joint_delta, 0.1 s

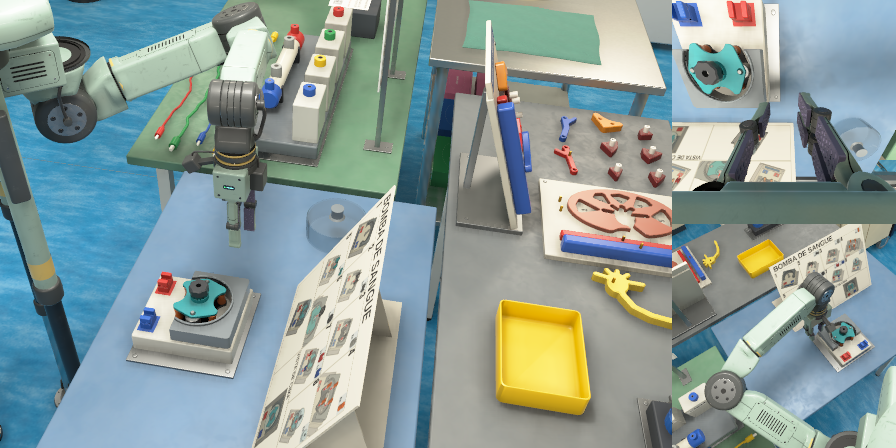R joints 6 106 74 111 69 98 98, 404 -391 144, 0 0 -100, 64 77 -1, 35. Torso joints 615. Base. Camera 41 -1254 975, 41 63 -66, 86 -50 6

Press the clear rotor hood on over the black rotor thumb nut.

R448484501471522518582500 B500500500
